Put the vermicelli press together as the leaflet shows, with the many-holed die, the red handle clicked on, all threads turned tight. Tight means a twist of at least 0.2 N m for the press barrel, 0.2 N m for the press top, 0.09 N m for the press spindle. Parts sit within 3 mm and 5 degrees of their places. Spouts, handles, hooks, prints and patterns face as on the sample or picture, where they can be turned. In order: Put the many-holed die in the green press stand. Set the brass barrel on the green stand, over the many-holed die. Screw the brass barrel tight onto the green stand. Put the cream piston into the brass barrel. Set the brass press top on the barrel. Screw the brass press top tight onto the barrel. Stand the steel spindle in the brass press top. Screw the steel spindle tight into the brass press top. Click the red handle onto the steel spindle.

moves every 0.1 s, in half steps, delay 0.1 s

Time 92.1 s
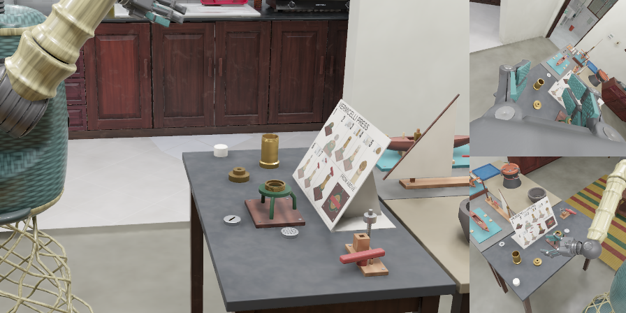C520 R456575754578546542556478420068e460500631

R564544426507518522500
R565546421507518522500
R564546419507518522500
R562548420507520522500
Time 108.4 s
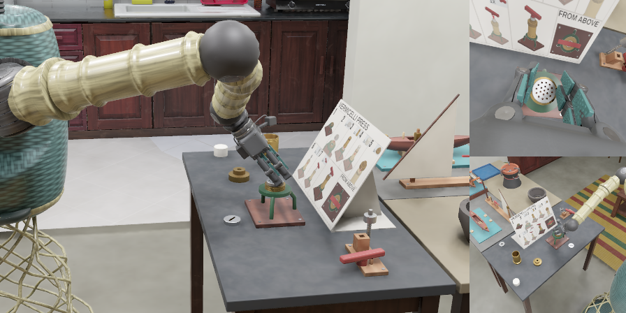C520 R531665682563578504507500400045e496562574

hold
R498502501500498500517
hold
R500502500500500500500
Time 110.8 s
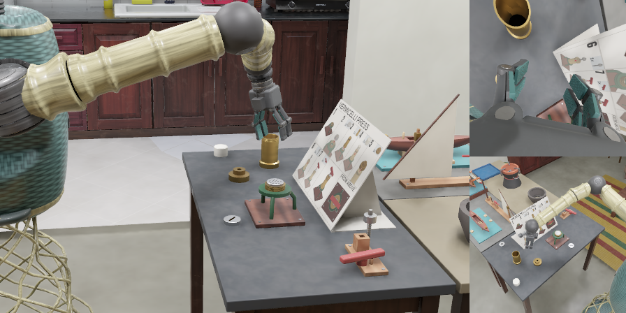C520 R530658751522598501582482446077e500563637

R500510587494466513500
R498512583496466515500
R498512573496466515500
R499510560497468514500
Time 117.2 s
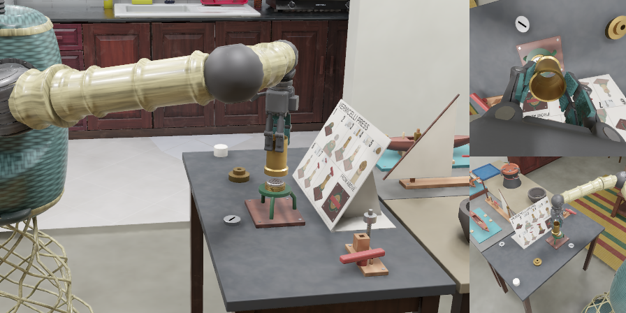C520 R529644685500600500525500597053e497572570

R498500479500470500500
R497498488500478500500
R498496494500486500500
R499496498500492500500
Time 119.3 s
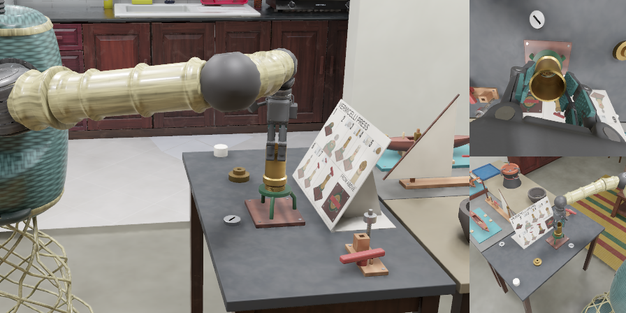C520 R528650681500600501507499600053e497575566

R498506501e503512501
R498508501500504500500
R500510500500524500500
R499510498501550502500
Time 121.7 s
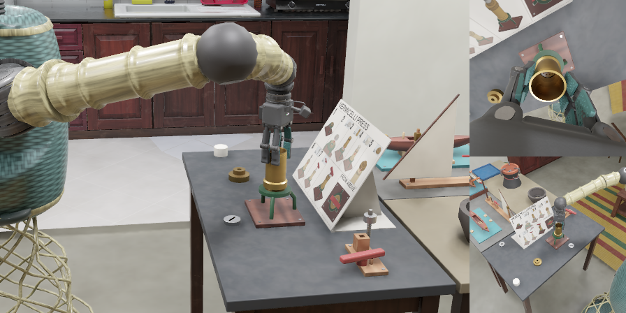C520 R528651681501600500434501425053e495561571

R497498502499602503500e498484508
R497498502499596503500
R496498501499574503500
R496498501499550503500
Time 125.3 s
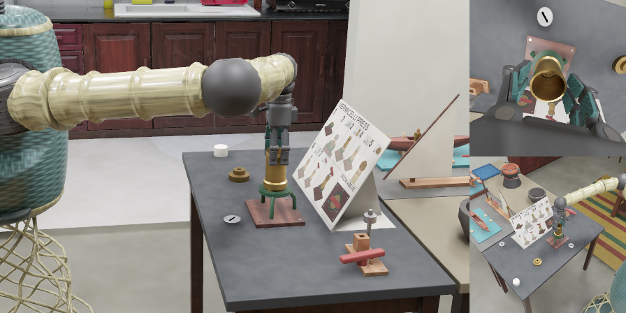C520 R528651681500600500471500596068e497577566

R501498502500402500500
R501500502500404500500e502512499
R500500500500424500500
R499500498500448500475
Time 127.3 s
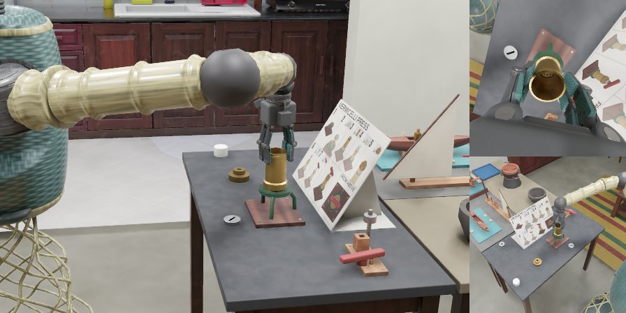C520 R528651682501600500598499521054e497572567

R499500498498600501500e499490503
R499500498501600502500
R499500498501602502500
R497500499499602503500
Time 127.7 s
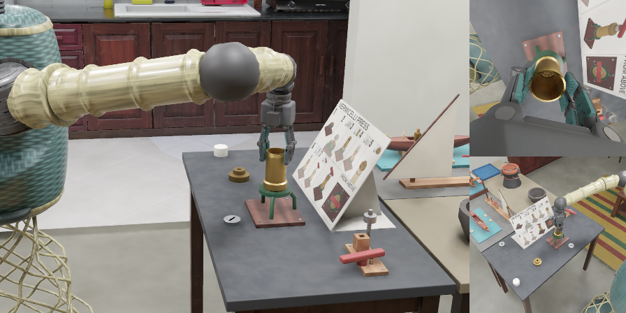C520 R528651681501600500585499447054e496569568

R497500499499600503500e498488504
R497500499499600503500
R497500499499600503500
R497500499501600502500e498488504
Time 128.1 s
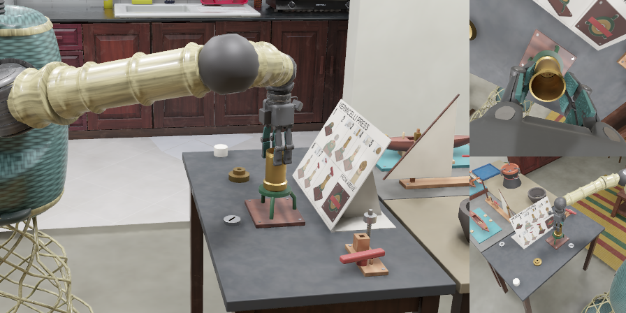C520 R529652681501600500524500403054e496565569

R497500499501600502500
R497500499501600502500
R497500499501600502500e498486504
R497500499500602500500
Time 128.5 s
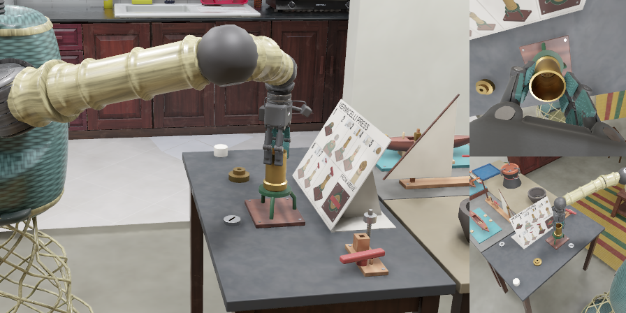C520 R529652681500600500450500413054e495562570

R498500501500602500500
R498500501500600500500e496484505
R498500501500600500500
R498500501500586500500
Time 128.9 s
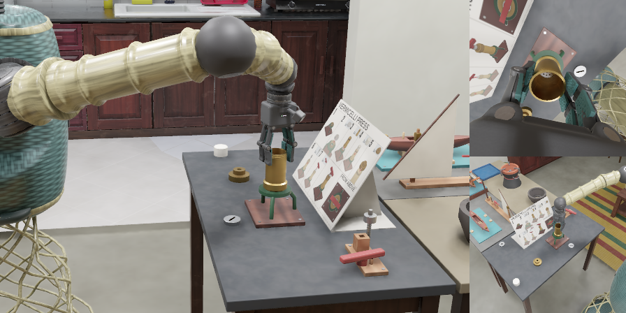C520 R528652681500600500404500473054e494558572

R498500501500562500500
R498500501500538500500
R498500501500516500500
hold
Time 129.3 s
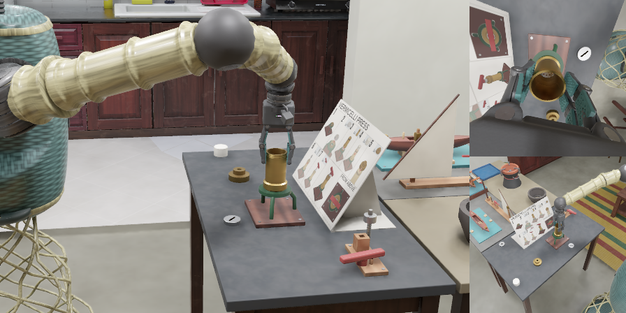C520 R528652681500600500400500505054e494556573

hold
R498500501500494500513
R498500501500482500500
R498500501500450500500e504518495
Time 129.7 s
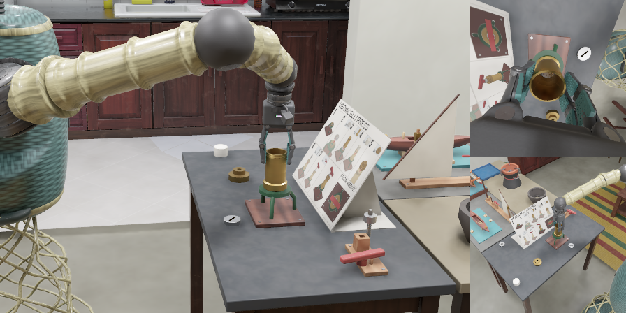C520 R528652681500600500400500499067e494556573

R500500500500416500500
R500500500500402500500
R500500500500400500500
R498500501500400500500e505524489
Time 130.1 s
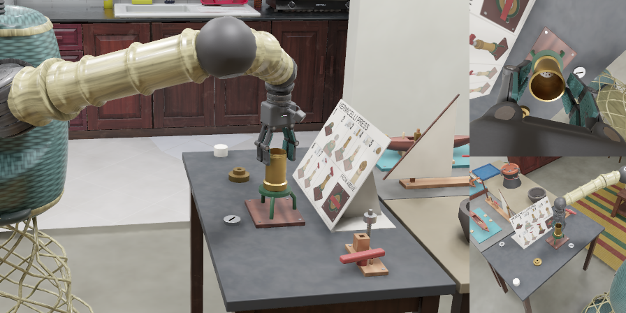C520 R528652681500600500424500435067e495560571

R499498503500400500500
R500500500500398500500
R500500500500398500500
R498500501500400500500
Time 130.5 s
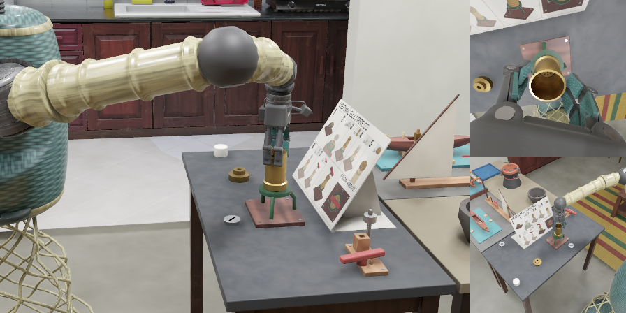C520 R528652681500600499491499400067e495564570

R498500501501400502500e503522491
R500500500501400502500
R502500499502400499500
R499500503502400499500
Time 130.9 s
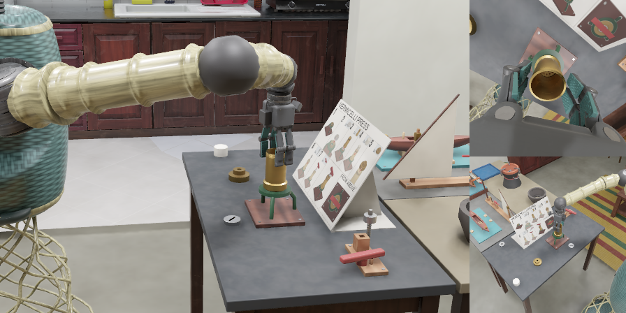C520 R528652681500600500562500422067e496568568

R498500501500398500500e503518498
R498498501500398500500
R500500500500400500500
R500500500500400500500
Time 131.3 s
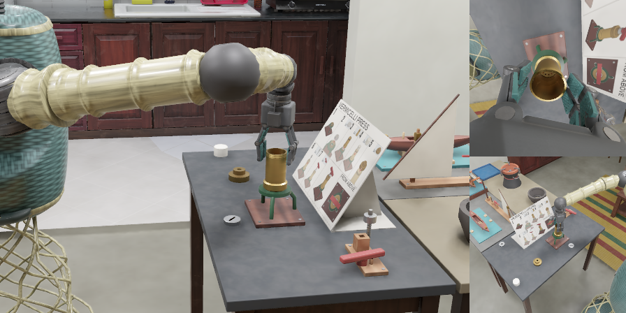C520 R528652681500600500599500487067e496571568

R499500503500400500500e503518498
R499498503500400500500
R500500500500400500500
R500500500500398500500
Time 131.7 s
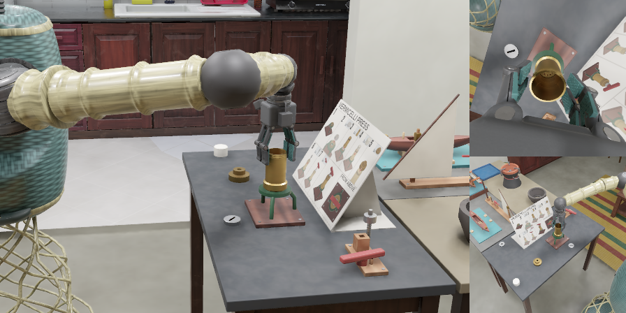C520 R528652681500600500580500559067e497574567

R500500500500398500500e502518496
R500500500500400500500
R500500500500400500500
R498500501500400500500
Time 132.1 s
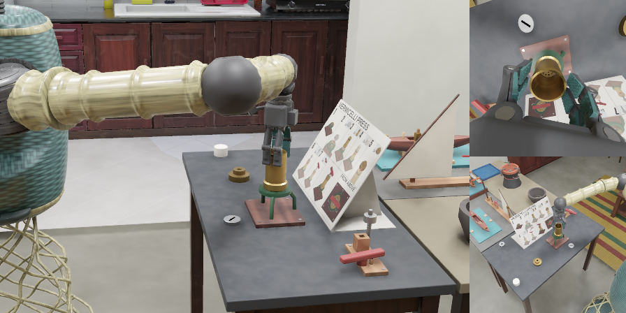C520 R528652681500600500516500599067e497577567

R498500501500400500500
R498500501500400500500e502512499
R500498500500400500500
R500498500500400500500
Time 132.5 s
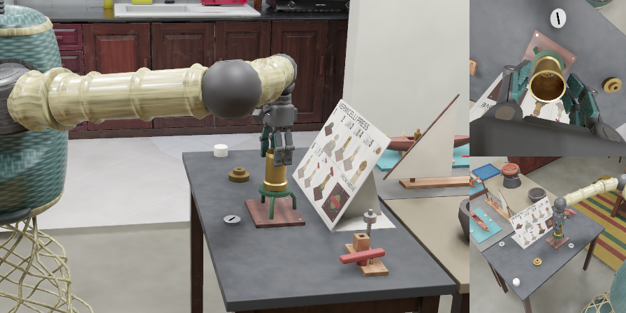C520 R528652681500600500443500582067e498579566

R498498501500414500500
R498500501500438500475e502512499
R500500500500468500500
R500502500500496500500
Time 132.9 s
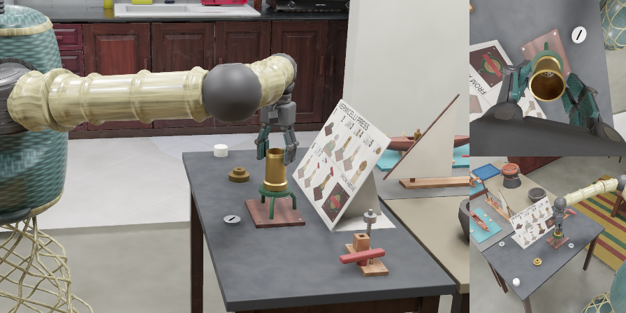C520 R528652681500600500412500547054e498580566

R499500503500534500500
R499500503500574500500
R498500501500594500500
R500500500500600500500e498494497
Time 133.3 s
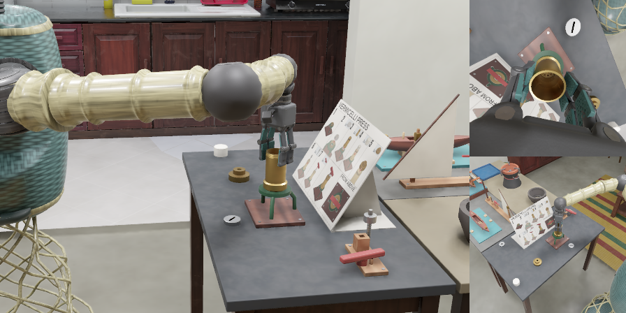C520 R528652681500600500442500581053e498578566

R500500500500602500500
R500500500500602500500
R500500500500600500500
R500500500500600500500e499494503
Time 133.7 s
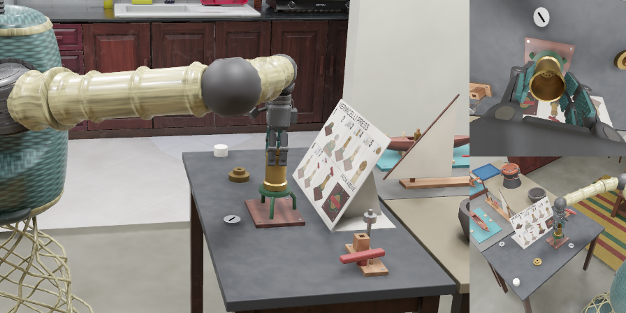C520 R528652681500600500515500599053e497576567

R500500500500600500500
R500500500500600500500
R500500500500600500500
R500500500498602501500e499492503
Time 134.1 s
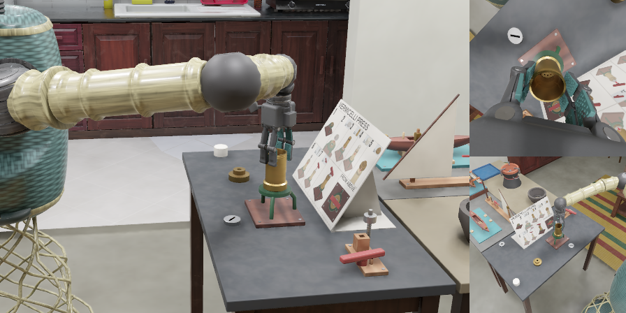C520 R528652681500600501579500561053e497574567

R499500498498602501500
R499500498498600501500
R499500498498600501500
R499500498498600501500e499490503
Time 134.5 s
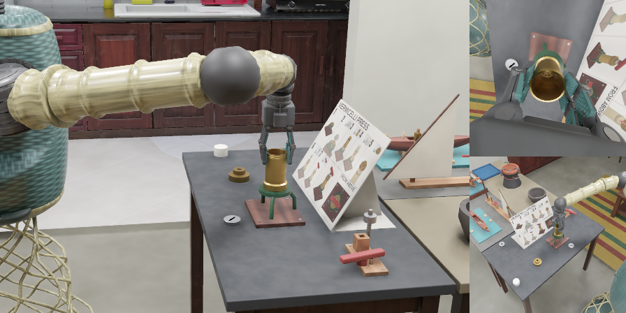C520 R528652681501600501599499488053e496571568

R499500498498600501500
R497500499498600501500
R497500499498600501500
R497500499499600503500e498488504
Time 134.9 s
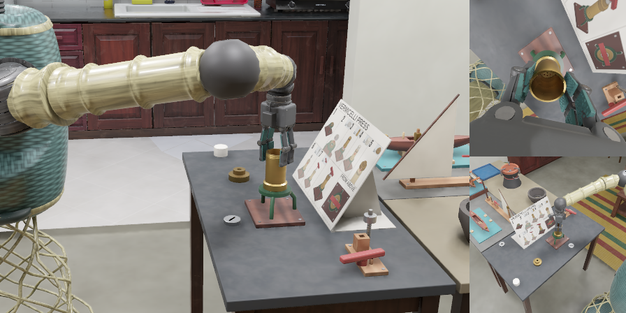C520 R529652681501600500563500423053e496568569

R497500499499602503500
R497500499501602502500e498490504
R497500499500600500500
R497500499500600500500
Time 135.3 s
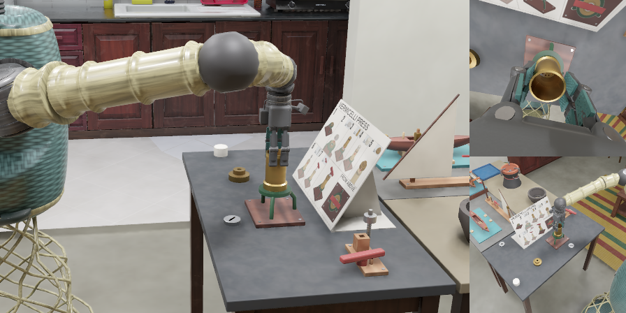C520 R529652681500600500491500400053e496565570

R497500499500600500500e498486504
R497500499500600500500
R498500501500600500500
R497500502500600500500
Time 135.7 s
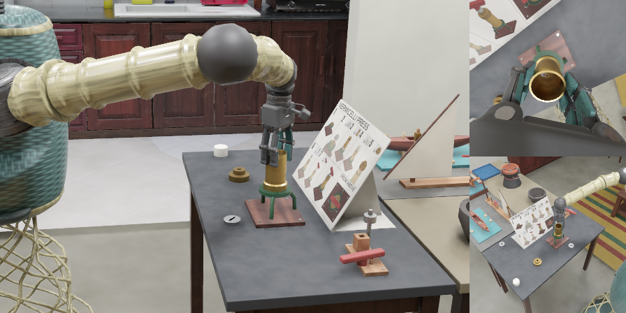C520 R528652681500600500425500434053e495561571

R497500502500602500500e497484507
R498500501500594500500
R498500501500570500500
R498500501500544500500
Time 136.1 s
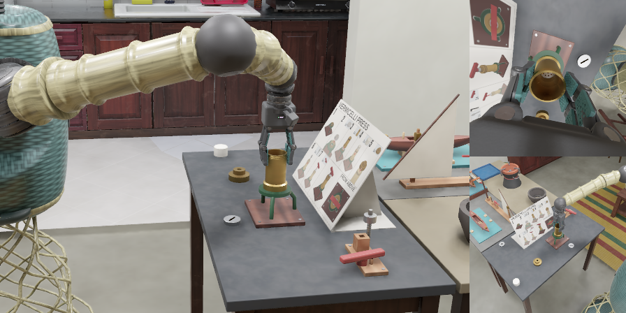C520 R528653681500600500400500496053e494558572

R498500501500520500500
R498500501500506500500
hold
hold
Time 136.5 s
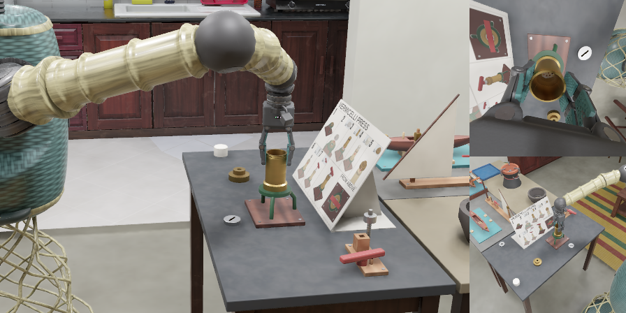C520 R528653681500600500400500505053e494557573

R498500501500494500514
R498500501500482500500
R498500501500450500500
R500498500500416500500e504522492
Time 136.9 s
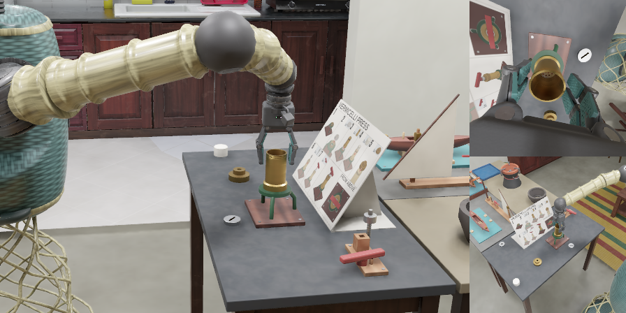C520 R528653681500600500401500486068e494558572

R501498502500402500500
R500500500500400500500
R499500503500398500500
R498500501500398500500e504522492
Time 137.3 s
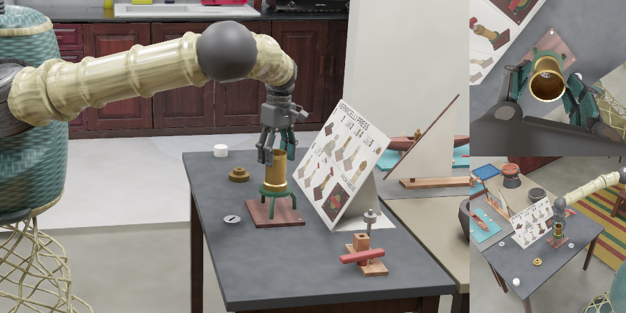C520 R528652681500600500438500422068e495562571

R500500500500400500500
R500500500500400500500
R498500501500400500500
R498498501500400500500e503520493
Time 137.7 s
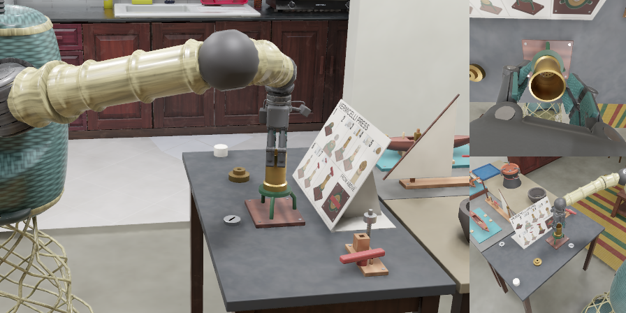C520 R528653681500600500509500400068e496566570

R500498500500400500500
R500500500501398502500
R498500501501398502500
R498500501500400500500
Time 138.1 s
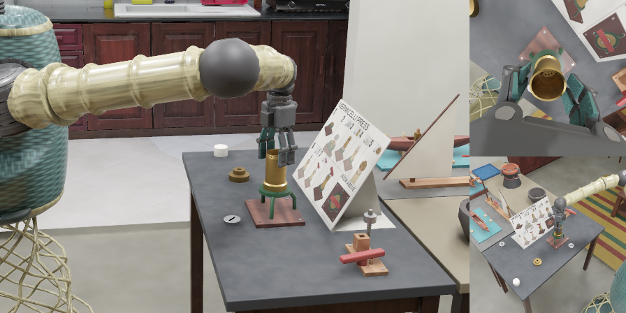C520 R528653681500600500576500435068e496569568

R501500502502400499500e502518492
R500500500502400499500
R500502500500400500500
R498498501500398500500e503514501
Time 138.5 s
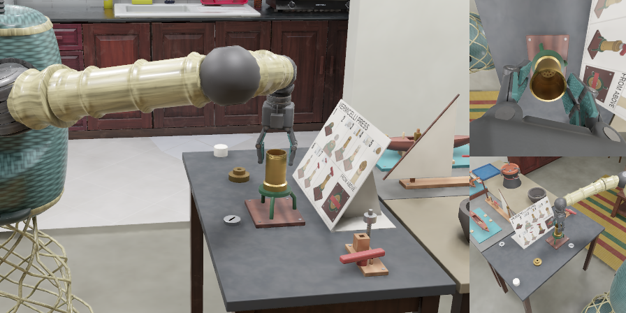C520 R528653681500600500600500506068e497572567

R498498501500398500500
R500500500500400500500
R500500500500400500500
R500500500500400500500e502516496
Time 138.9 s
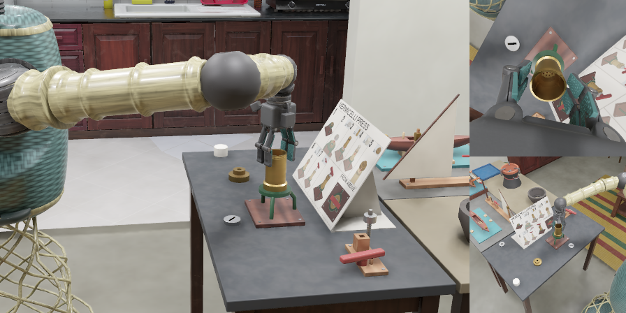C520 R528653681500600500567500574068e497575567

R498500501500400500500
R498500501500398500500
R498500501500398500500
R500500500500400500500e502514499
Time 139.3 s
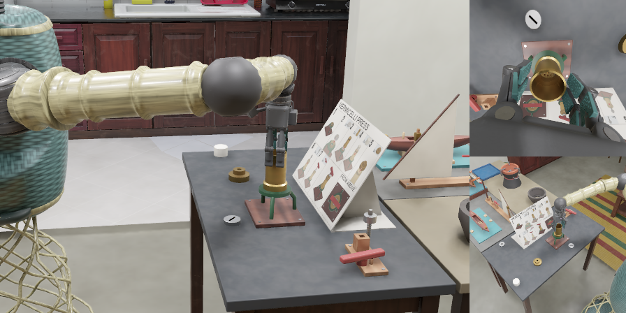C520 R528653681500600500497500600068e497577567

R500500500500400500500
R500500500500400500500
R499498503502400499500
R499498503500414500500e502512499
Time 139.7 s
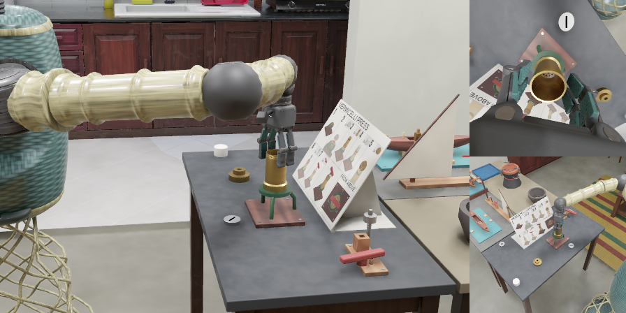C520 R528653681500600500428500570068e498579566

R500500500500438500475
R500502500500468500500
R498498501500496500500
R498498501500534500500
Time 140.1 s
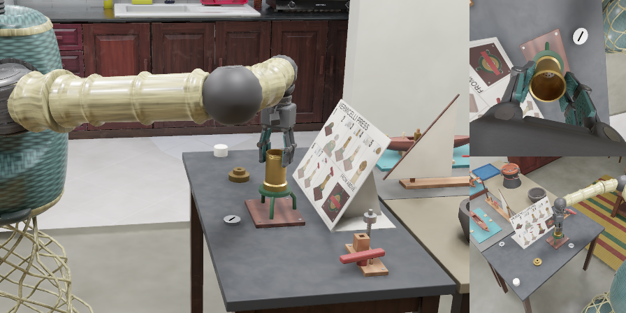C520 R528653681500600500412500547053e498581566

R498498501500572500500
R498498501500594500500
R498498501500600500500e499492503
R498498501500600500500
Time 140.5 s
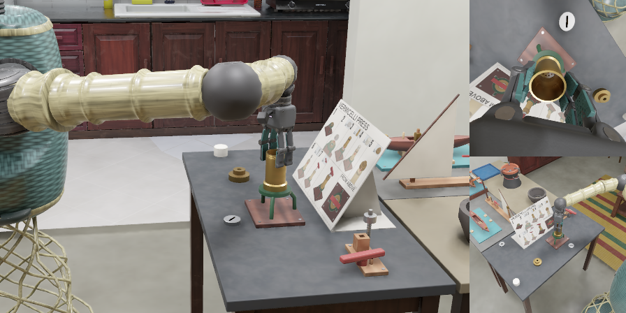C520 R528653681500600500458499591053e497579566

R498498501498600501500
R498498501498600501500e499492503
R500498500498600501500
R500498500498600501500
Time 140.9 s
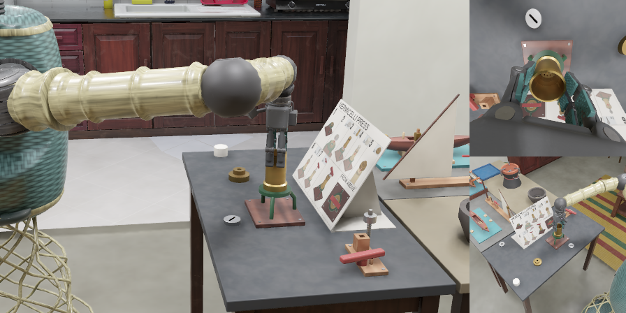C520 R528653681500600501532499595053e497577566

R500498500498600501500e499490503
R500498500498600501500
R500498500498600501500
R500498500498600501500e499490503
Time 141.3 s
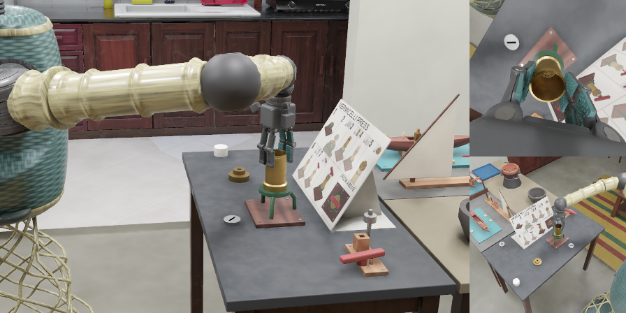C520 R528653681501600501589499546053e497574567

R500498500498600501500
R499498498499600503500
R497498499499600503500
R497498499499598503500e498490501
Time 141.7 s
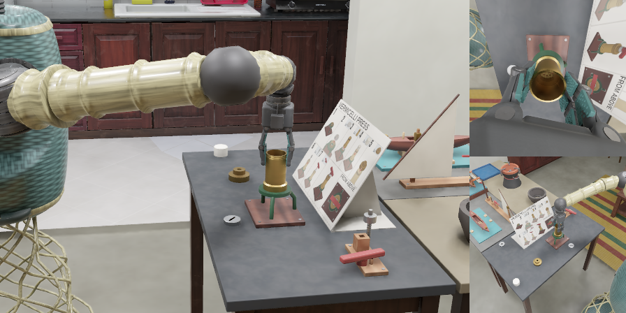C520 R528653681501600500596499472053e497571568

R497498499499598503500
R497498499501600502500
R497498499501600502500e498486504
R497498499501602502500
